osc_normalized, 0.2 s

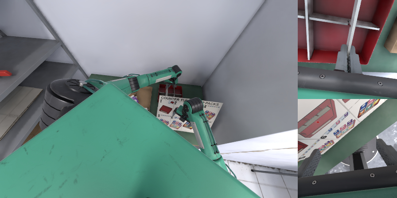R 423 24 1011, 0 0 -100, 0 -100 0, 110. L 667 288 914, -7 15 -99, -53 83 16, 3. Base. Camera 108 46 1658, 40 33 -85, 64 -77 0

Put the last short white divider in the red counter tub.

[0.002, 0.000, -0.001, 0.000, 0.000, 0.000, -1.00, 0.009, -0.001, -0.035, -0.015, 0.034, 0.002, 0.99, 0.000, 0.000, 0.000]
